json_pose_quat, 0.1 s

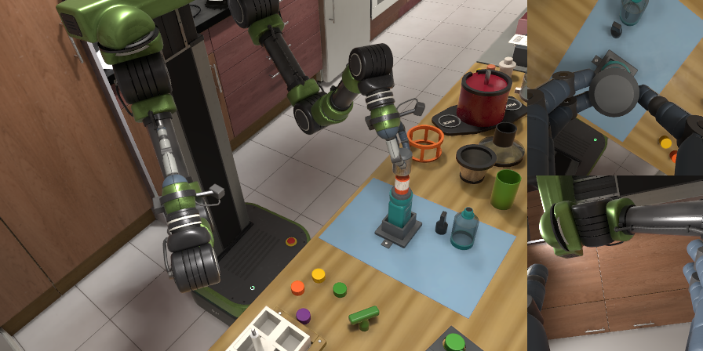R 337 -390 1186, -81 58 -2, -3 -8 -100, 126, tips 0 -75 146, 12 74 147, -12 74 147. L 657 8 1027, 29 16 -94, 44 -90 -2, 35, tips 0 26 145, 12 -26 147, -12 -25 146. Base. Camera 976 -772 1745, -53 53 -66, 79 60 -15
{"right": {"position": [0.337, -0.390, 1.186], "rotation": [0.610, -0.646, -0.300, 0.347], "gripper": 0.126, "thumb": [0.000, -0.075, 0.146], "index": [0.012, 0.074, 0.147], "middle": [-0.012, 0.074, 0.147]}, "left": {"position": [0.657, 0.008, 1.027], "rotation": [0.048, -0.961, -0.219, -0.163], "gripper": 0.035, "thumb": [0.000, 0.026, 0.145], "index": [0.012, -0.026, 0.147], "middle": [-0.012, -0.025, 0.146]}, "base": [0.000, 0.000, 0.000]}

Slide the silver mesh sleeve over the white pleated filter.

{"left": {"position": [0.660, 0.007, 1.025], "rotation": [0.046, -0.961, -0.219, -0.166], "gripper": 0.020, "thumb": [0.000, 0.012, 0.141], "index": [0.012, -0.013, 0.144], "middle": [-0.012, -0.013, 0.143]}}
